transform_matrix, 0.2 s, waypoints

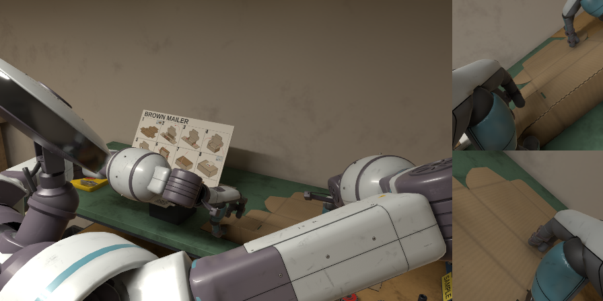R 864 -246 860, 3 0 -100, 93 37 3, 119, tips 23 -13 151, 30 130 154, 6 130 154. L 688 -6 891, 31 -2 -95, -95 7 -31, 32, tips 24 -22 137, 24 -95 139, 8 -54 93. Base. Camera -108 -528 1470, 77 53 -34, 58 -82 3
right matrix: -0.371 0.928 0.031 0.864 0.929 0.371 0.004 -0.246 -0.008 0.030 -1.000 0.860; gripper: 0.119; thumb: 0.023 -0.013 0.151; index: 0.030 0.130 0.154; middle: 0.006 0.130 0.154
left matrix: -0.074 -0.949 0.306 0.688 -0.997 0.072 -0.020 -0.006 -0.003 -0.306 -0.952 0.891; gripper: 0.032; thumb: 0.024 -0.022 0.137; index: 0.024 -0.095 0.139; middle: 0.008 -0.054 0.093
base: 0.000 0.000 0.000

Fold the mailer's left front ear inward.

right matrix: -0.386 0.923 0.009 0.864 0.923 0.386 -0.001 -0.252 -0.004 0.008 -1.000 0.838; gripper: 0.108; thumb: 0.017 -0.006 0.152; middle: 0.005 0.125 0.156
left matrix: -0.146 -0.960 0.238 0.710 -0.989 0.142 -0.033 -0.003 -0.002 -0.241 -0.971 0.881
base: 0.000 0.000 -0.001
